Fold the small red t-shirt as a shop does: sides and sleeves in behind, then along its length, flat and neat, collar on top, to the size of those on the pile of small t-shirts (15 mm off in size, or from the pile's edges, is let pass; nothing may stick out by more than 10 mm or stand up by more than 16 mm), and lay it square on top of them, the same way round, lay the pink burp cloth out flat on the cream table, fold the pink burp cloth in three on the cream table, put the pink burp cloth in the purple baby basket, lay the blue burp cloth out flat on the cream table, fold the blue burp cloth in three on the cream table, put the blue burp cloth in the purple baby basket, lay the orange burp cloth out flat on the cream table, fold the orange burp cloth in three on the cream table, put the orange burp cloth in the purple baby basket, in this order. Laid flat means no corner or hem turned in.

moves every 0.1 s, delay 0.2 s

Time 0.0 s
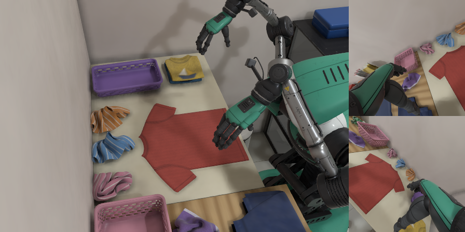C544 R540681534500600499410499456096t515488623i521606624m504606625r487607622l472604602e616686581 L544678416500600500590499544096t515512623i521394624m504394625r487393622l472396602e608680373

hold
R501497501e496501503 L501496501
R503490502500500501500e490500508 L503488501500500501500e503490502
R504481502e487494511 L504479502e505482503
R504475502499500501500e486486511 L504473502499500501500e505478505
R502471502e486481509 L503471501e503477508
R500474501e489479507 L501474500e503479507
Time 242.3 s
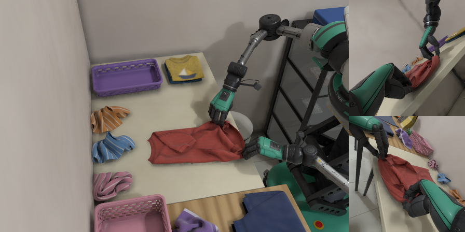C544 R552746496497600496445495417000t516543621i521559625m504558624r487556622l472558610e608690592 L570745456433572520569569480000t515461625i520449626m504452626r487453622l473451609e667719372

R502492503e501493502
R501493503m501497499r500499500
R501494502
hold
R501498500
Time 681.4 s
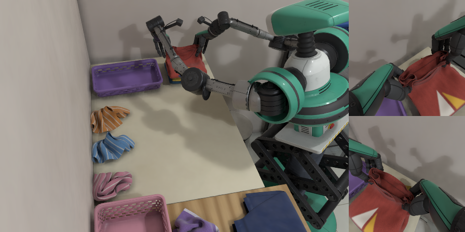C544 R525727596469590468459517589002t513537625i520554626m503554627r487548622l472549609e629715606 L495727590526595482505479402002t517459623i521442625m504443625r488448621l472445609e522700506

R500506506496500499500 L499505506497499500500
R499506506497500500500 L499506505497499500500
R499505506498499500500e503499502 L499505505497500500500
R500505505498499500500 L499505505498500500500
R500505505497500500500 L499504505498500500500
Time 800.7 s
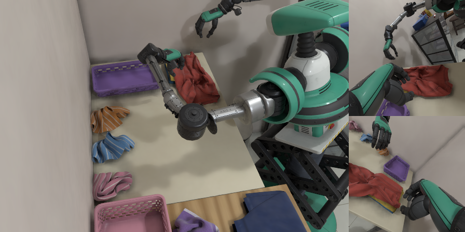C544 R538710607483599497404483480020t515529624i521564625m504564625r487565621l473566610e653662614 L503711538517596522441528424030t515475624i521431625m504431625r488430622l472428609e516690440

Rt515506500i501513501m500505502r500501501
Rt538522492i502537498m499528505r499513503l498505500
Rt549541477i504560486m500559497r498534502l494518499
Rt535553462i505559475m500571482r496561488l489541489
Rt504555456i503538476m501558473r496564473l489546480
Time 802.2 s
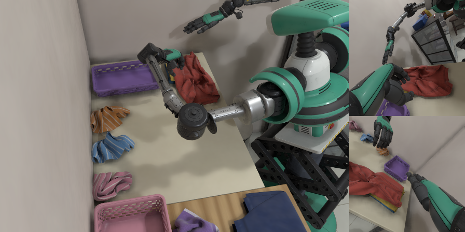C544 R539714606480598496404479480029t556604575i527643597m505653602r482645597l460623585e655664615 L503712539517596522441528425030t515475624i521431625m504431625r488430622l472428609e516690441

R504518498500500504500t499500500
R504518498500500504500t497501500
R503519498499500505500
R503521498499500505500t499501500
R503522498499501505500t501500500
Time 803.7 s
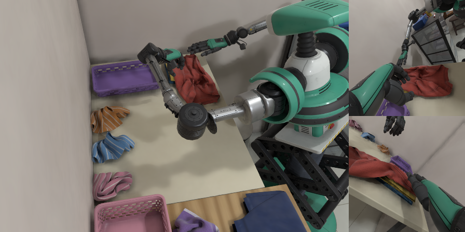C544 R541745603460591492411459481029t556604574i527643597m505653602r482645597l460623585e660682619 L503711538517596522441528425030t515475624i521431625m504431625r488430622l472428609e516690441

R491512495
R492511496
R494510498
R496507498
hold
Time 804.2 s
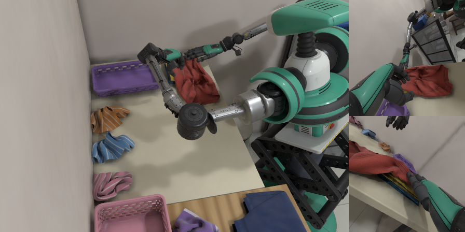C544 R536752601460591492411460481029t556604574i527643597m505653602r482645597l460623585e653684619 L503712538517596522441528425030t515475624i521431625m504431625r488430622l472428609e516690441

hold
R501499500
hold
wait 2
R500492500
R501485501500500501500
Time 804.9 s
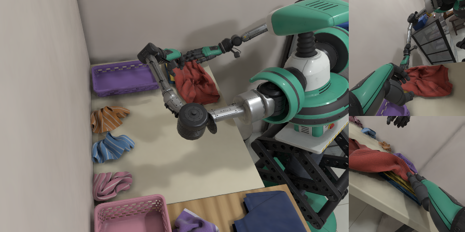C544 R535754600460591492411459481029t556604574i527643597m505653602r482645597l460623585e652685619 L503712538517596522441528425030t515475624i521431625m504431625r488430622l472428609e516690441

R503484502
R506488503499500501500
R512492507
R519497512 L500500500
R520498512
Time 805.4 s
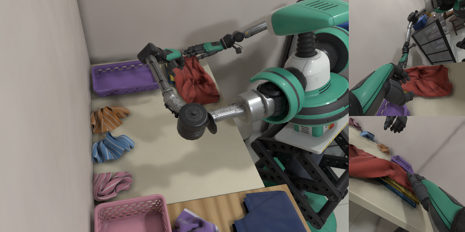C544 R537748601459591491411458481029t556604574i527643597m505653602r482645597l460623585e655683619 L503712538517596522441528425030t515475624i521431625m504431625r488430622l472428609e516690441

R516500509
R507505505
R499511501
R493515498
R492516497
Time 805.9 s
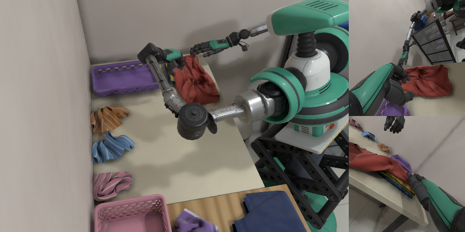C544 R543749606459591491411458481029t556604574i527643597m505653602r482645597l460623585e664688619 L503712538517596522441528425030t515475624i521431625m504431625r488430622l472428609e516690441

R495510497501501500500
R498502499
R501491500
R503485499
R504482499
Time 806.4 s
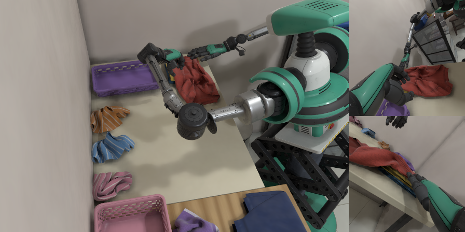C544 R541754605459591492411458482029t556604574i527643597m505653601r482645597l460623585e660690619 L503712538517596522441528425030t515475624i521431625m504431625r488430622l472428609e516690441

R505484497
R506485494499499500500
R508486489
R511488484
R513488478
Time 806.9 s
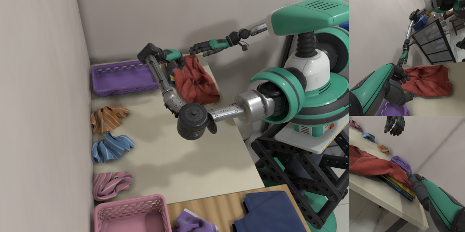C544 R543745603459591491411458481029t556604574i527643597m505653601r482645597l460623585e663684619 L503712538517596522441528425030t515475624i521431625m504431625r488430622l472428609e516690441

R514490473e497460492
R514491472e496463490
R512495474
R509499476
R504509480e491494498
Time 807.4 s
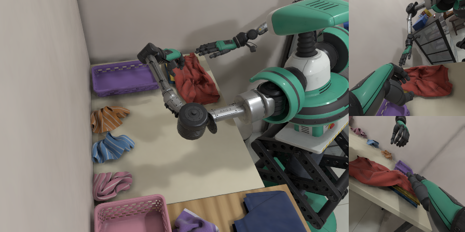C544 R551740591458591492411458482029t556604574i527643597m505653601r482645597l460623585e664666616 L503712538517596522441528425030t515475624i521431625m504431625r488430622l472428609e516689440

R499517484e486507502
R493520490e483513504
R488517495e483514504
R487515497e485517505
R487515497
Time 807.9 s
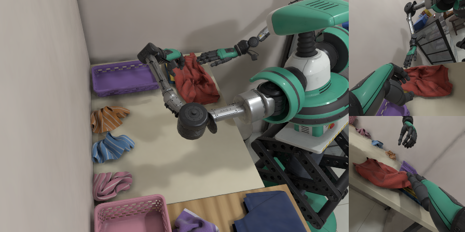C544 R551747583459591491411458482029t556604574i527643597m505653601r482645597l460623585e657663615 L503712539517596522441528425030t515475624i521431625m504431625r488430622l472428609e516689441

R488513498
R491513498
R495508499
hold
hold
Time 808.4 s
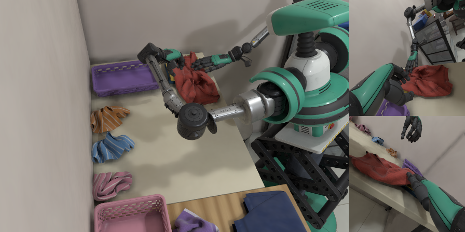C544 R545754582459591491411458481029t556604574i527643597m505653601r482645597l460623585e650671616 L503712538517596522441528425030t515475624i521431625m504431625r488430622l472428609e516689441

hold
hold
R499502500500500502500
R498504500500500504500
R498506500499500505500e510526506
R499506501499501506500e513531506
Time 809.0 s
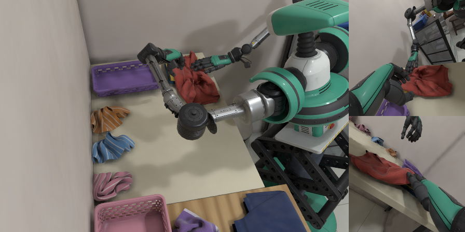C544 R544755582457590491412456481029t556604574i527643597m505653601r482645597l460623585e650673617 L503712538517596522441528425030t515475624i521431625m504431625r488430622l472428609e516689441

R499506501499501506500e512528504
R499506501499500505500e508522502
Re505513501
R500502500
Rm499500501r500499501
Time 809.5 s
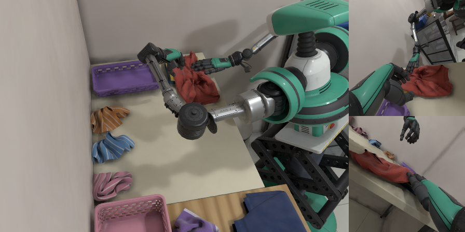C544 R543757581448585489417447482030t556604574i527644597m505653601r482645597l460623585e655686619 L503711538517596522441528425030t515475624i521431625m504431625r488430622l472428609e516689440

Ri499500500
hold
Rm500499502
hold
Ri500499501
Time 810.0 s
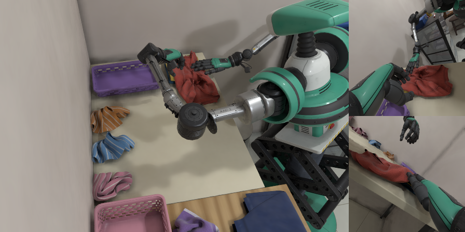C544 R543757581448585489417447482030t556604574i526644596m504654601r483645597l460623585e655687619 L503712538517596522441528425030t515475624i521431625m504431625r488430622l472428609e516689441

hold
R500499500
R500492500
R500485500m500499500
R501482501
R502483502500500500500m500501498
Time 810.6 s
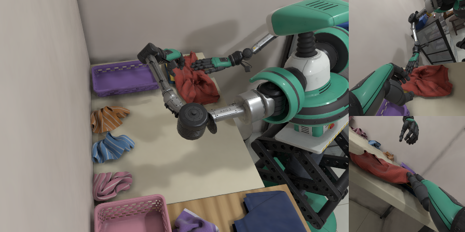C544 R543755582448585489417447482029t556604574i527643597m504653603r483645598l460623585e656686619 L503712539517596522441528425030t515475624i521431625m504431625r488430622l472428609e516690441

R502484504m500501499
R502486508
R504487515
R506488521
R506488527
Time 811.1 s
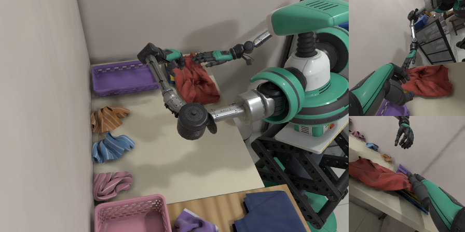C544 R544747584448585489417447482029t556604574i527643597m504654602r483645598l460623585e659681619 L503712538517596522441528425030t515475624i521431625m504431625r488430622l472428609e516689441

R506489531
R505492532
R504495530
R501500527
R498507522
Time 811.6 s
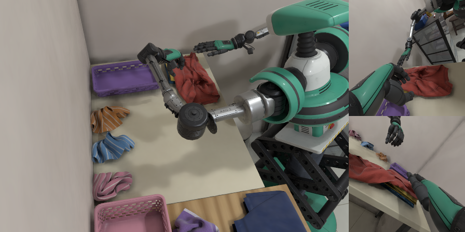C544 R546742599448585489417447482029t556604574i527643597m504654602r483645598l460623585e669686619 L503712538517596522441528425030t515475624i521431625m504431625r488430622l472428609e516689441

R496515515
R493519508500501500500
R490519501
R487517496
R486515494
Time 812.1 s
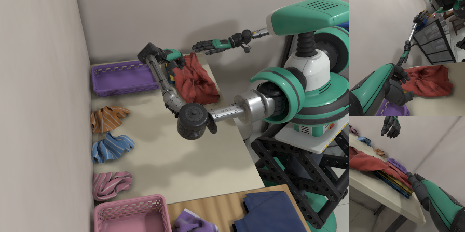C544 R544748607448585489417447483029t556604574i527643597m504654602r483645598l460623585e670696619 L503712539517596522441528424030t515475624i521431625m504431625r488430622l472428609e516690441

R488514495
R490514496
R493514497
R496509498
Ri500501500
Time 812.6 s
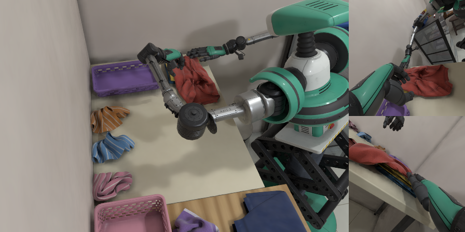C544 R537756605448585489417447483029t556604574i526643597m504654602r483645598l460623585e663702618 L503712538517596522441528425030t515475624i521431625m504431625r488430622l472428609e516689441

hold
hold
Ri501500500
Ri501500499
Rm501499501
Ri500498501
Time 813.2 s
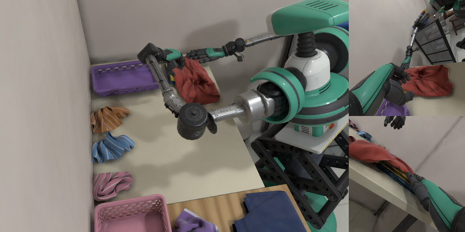C544 R536757604448584489417446483030t556604574i527645596m504654601r483645598l460623585e662704618 L503712538517596522441528425030t515475624i521431625m504431625r488430622l472428609e516689441

hold
Ri500498502
Rm500499501
Ri500499502
hold
Re497493501
hold
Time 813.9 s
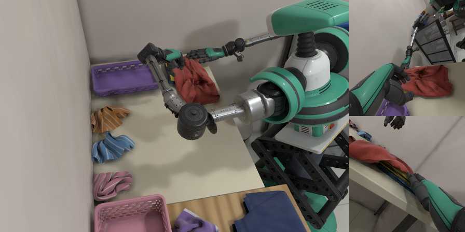C544 R536757604448584489417446483029t556604574i527644596m504653602r483645598l460623585e662704618 L503712538517596522441528425030t515475624i521431625m504431625r488430622l472428609e516689441

R500500500501500499500e495490502
R500501499e495490502
Re495491502
hold
Re496492501
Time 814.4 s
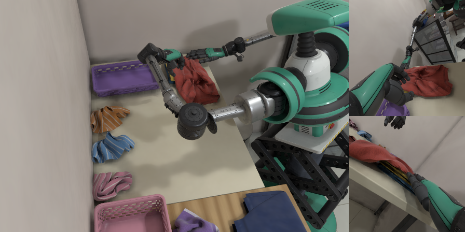C544 R536757604448585489417447483029t556604574i527644597m504653602r483645598l460623585e660701618 L503712538517596522441528425030t515475624i521431625m504431625r488430622l472428609e516689441

Rm500499502
R500501499
Ri500498502e495491501
R500501499500499499500i501498502
hold
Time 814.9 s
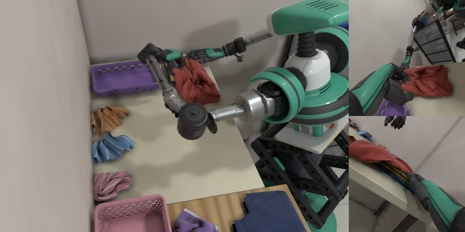C544 R537757604447584489417446483030t556604574i526644596m504654602r483645598l460623585e660699618 L503712538517596522441528425030t515475624i521431625m504431625r488430622l472428609e516689441

Rm501499501e493489501
R500501499e492486501
R499501498e491485501
Ri501498503m501498501e490484500
R500501498e488481499
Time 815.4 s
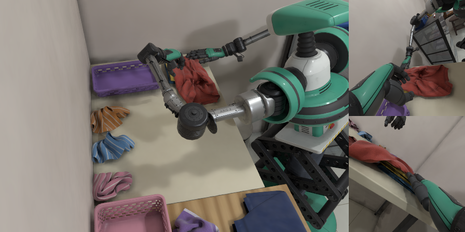C544 R536757605447584489418446483030t556604574i526644596m504654602r483645598l460623585e657693619 L503712539517596522441528425030t515475624i521431625m504431625r488430622l472428609e516689441

R499500497i502497503e485477498
Re483477497
Rm502499502
R500501499
hold
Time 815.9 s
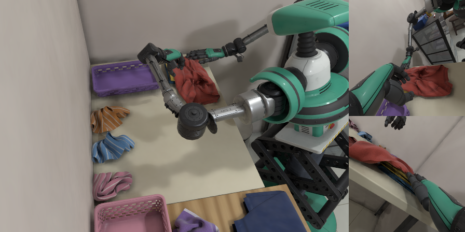C544 R536757605447584490418446483029t556604574i527643597m504653602r483645598l460623585e651684618 L503712538517596522441528425030t515475624i521431625m504431625r488430622l472428609e516689441

hold
R500501499i501498503m500499501
hold
R500501499500499499500 L505501499499497501500
L511503498497494502500
L516504497495492502500
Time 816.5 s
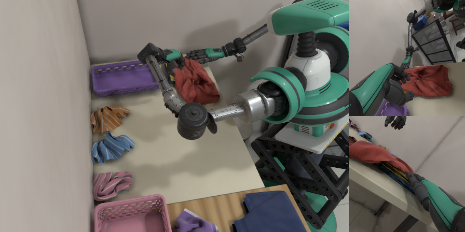C544 R536757605447584490417446483029t556604574i527644597m505653602r483645598l460623585e651683618 L504712538517596521441528424030t515475624i521431625m504431625r488430622l472428609e516689441

Rm500499502 L517505497495491502500
L518508497495490503500
L519510497494489503500
Rm500499501 L521511497493488503500
Rm500500499 L521513496493488503500
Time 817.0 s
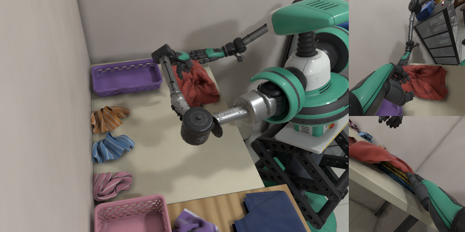C544 R536757605447584489418446483030t556604574i527644597m505654602r483645598l460623585e650682618 L512715537510598515453518414030t515475624i521431625m504431625r488430622l473428609e519688434

L522515496492488504500
Rm500498501 L523516495492487504500
L523517495492487503500
Ri500497502 L523519495491487502500
L524521495491487502500
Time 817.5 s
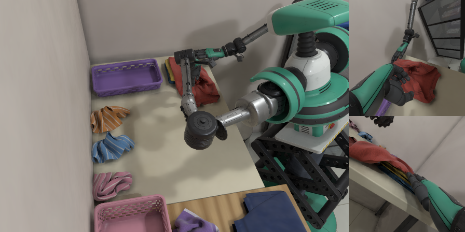C544 R536757605447584489418446483029t556604574i527644597m505653601r483645598l460623585e650682618 L523723534501600502474502404030t515475624i521431625m504431625r488430622l473428609e522688429

Rm500499502 L523522494491488501500
L520523495491489501500
L515523496491489501500
Ri501497504 L510523498493492500500
L504522499496495500500
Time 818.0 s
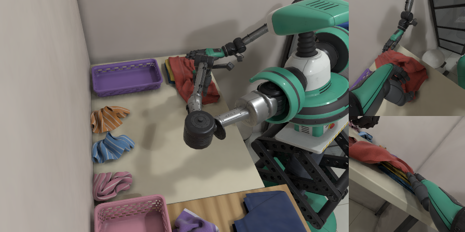C544 R536757605447584489417446483029t556604574i527643596m504653602r483645598l460623585e650682618 L535734531500599485496485401030t515475624i521431625m504431625r488430622l473428609e521689431

Ri501498504 L501522500498497500500
L500522500
Rm500499501 L499516499500501500500
L497507497500502501500
Ri500497502 L495501495500503500500
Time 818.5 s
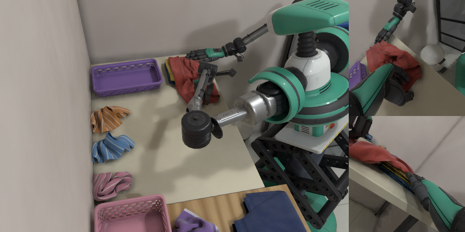C544 R536757605447584489418446483029t556604574i527644597m504653602r483645598l460623585e650682618 L537746531501598479503479402030t515475624i521431625m504431625r488430622l473428609e519692434

Ri500498502 L494499494500504500500
Ri500498501 L493499494500504500500
Ri500497502 L493500494500505500500
Ri501497501m500500501 L492500493500505500500
L493500493500505500500
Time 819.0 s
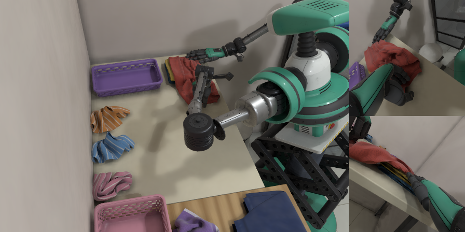C544 R536757605447584489418446483029t556604574i527642599m504653602r483645598l460623585e650682618 L534747528499598479497479402030t515475624i521431625m504431625r488430622l473428609e520692431

Ri501499498 L493500493500504500500
Ri501500498m500501499 L493499494500504500500
Ri500498501 L494499495500504500500
Rm501501498 L495500495500503500500
Ri500498502 L497493496500502500500
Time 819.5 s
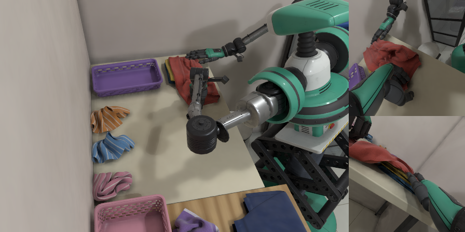C544 R536757605447584489417446483030t556604574i527643595m504654601r483645598l460623585e650682618 L530747524498598480488479403030t515475624i521431625m504431625r488430622l473428609e523691427

Ri500499502 L498482497
Ri500499503 L498474497502502499500
Ri500498504 L497472497505504499500
Ri500497504m500501497 L493471497508507498500
Ri500499502m500501497 L489471497510510497500
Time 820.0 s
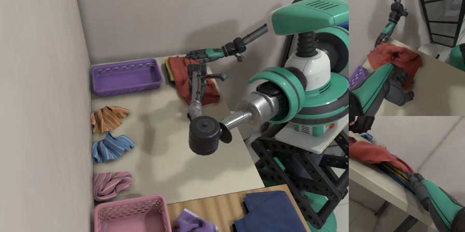C544 R536757605447584489417446483029t556604574i527643596m504654602r483645598l460623585e650682618 L528739522497598482484482403030t515475624i521431625m504431625r488430622l473428609e524689425

Rm500501496 L484473497511511496500
Rm501503494 L482476496511510496500
Rm501503493 L482480497510509496500
Ri499498502m501500500 L482483498509508497500
Rm500499502 L487489498506505498500
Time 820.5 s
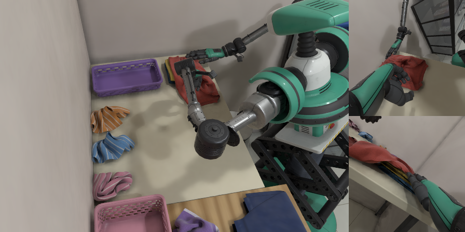C544 R536757605447584489417446483031t556604574i527644596m505655598r483645598l460623585e650682618 L521725521501600501467501406030t515475624i521431625m504431625r488430622l473428609e529686419

Rm499497506 L494496499
Ri500498503
hold
hold
Rm500499501
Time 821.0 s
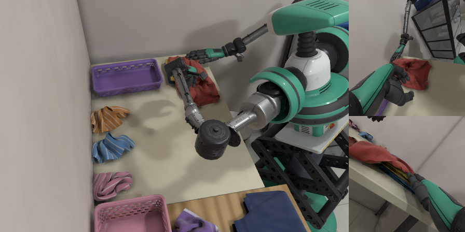C544 R536757604447584489417446483030t556604574i526644596m504655601r482645598l460623585e650682618 L517721521504600508461509408030t515475624i521431625m504431625r488430622l473428609e530686418

Rm500498501 L501502500500499500500t500501500
L504506503500496498500
Rm500499501 L506511505500492496500i500499500m500499500r500499500l500499500
L507515506501489495500
Rm500499502 L507518506501487495500t500501500i500499500
L507522505501485494500
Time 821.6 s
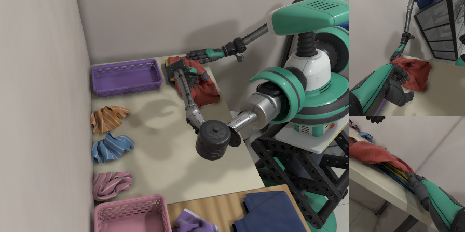C544 R536757604447584489418446483029t556604574i527644597m504653601r482645598l460623585e650682618 L519724522506599508467510406031t515476624i521431625m504430625r488430622l472428609e530686418

L506524505501485493500t500501500i500499500m500499500r500499500l500499500
L505525503501485493500
L502525502501486494500
Ri500498502 L501525501501491496500
L500524500500496498500
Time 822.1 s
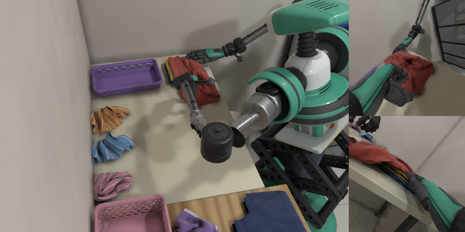C544 R536757604447584489418446483029t556604574i527644597m504653602r482645598l460623585e650682618 L522736525515598512494513401033t515477624i521429625m504429625r488428622l472427609e533686415

L500522500
L500518500
L500510500
Ri500498501
Lt500501500
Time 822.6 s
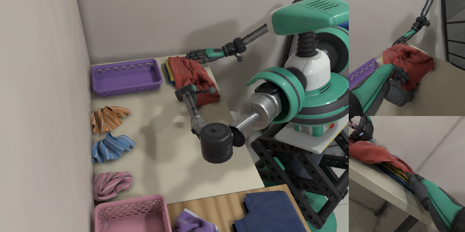C544 R536757604447584489418446483029t556604574i527643597m504653602r482645598l460623585e650682618 L523748525518597514503514401033t515477624i521429625m504429625r488428622l472426609e533687415

hold
hold
Ri501498503m501499501 L500502501496500500500
L500503501493500500500t500502501
hold
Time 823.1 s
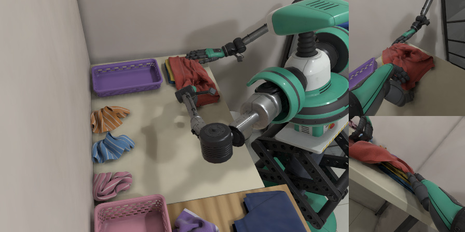C544 R536757604447584489417446483029t556604574i527643596m504653602r482645598l460623585e650682618 L523748525517597514503514401033t515477624i521429625m504429625r488428622l472426609e533687415

Rm500499501 L500502500498500500500t500500501i500502500m500502500r500503500l500502500
L500502500t500497500m500501500r500506500l500506500
Ri500498503 L500502501500500500500t501492498i500504499m500503499r500506500l500506500
L500502502501500500500t501484496i500508498m500504499r500505500l500505500
L500502503t501485496m500504499
